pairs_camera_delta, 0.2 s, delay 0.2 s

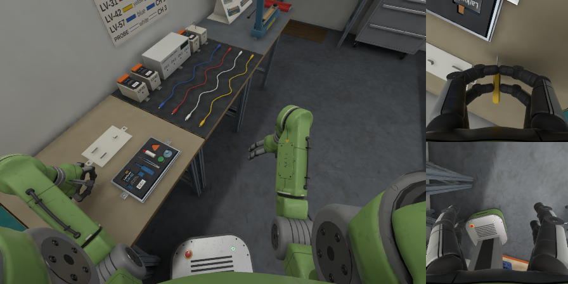R 225 58 745, -3 47 88, 99 15 -5, 126, tips 18 -74 147, 18 74 147, -18 74 147, -18 -74 147. L -431 141 634, -5 30 95, -16 94 -30, 0, tips 18 9 130, 18 -4 131, -18 -12 131, -18 12 131. Base. Camera 656, 0 -54 -84

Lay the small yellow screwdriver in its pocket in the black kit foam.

R: rotation rx=+0.0 ry=+0.0 rz=+0.0 | L: position x=+17 y=-9 z=+6 rotation rx=-6.4 ry=+8.1 rz=+33.5 thumb thumb_x=+0 thumb_y=-2 thumb_z=-1 index index_x=+0 index_y=+4 index_z=-2 middle middle_x=+0 middle_y=+5 middle_z=-2 ring ring_x=+0 ring_y=-5 ring_z=-2 | base forward=+0 left=+0 turn_left=+0.0
